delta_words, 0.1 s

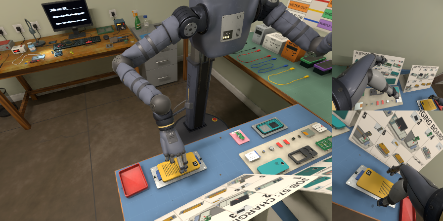R 12 601 364, 0 100 0, 36 0 -93, 90, tips 15 -5 124, 24 100 125, 6 100 125, -10 40 66, -21 39 60. L 565 282 454, -74 55 -38, -49 -5 87, 96, tips 15 12 123, 21 -106 124, 4 -106 125, -13 -107 122, -28 -104 102. Base. Camera 680, -4 69 72, 100 5 0

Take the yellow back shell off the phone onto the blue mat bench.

R right 1 down 7 near 3 tipaway 0 close 1t500500500m500500500r500500501l501499500 L near 1 B500500500
